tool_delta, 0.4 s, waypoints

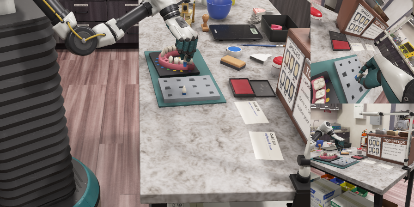R 109 589 1207, -1 100 -7, 69 -5 -72, 0, tips 15 35 124, 18 57 126, 6 45 62, -10 42 56, -22 41 51. Base. Camera 706, 1 54 84, 100 -1 0

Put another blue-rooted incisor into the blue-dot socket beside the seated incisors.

R528409494497504418501t504515495i501486495m500500500r500500500l501499500 B500500500
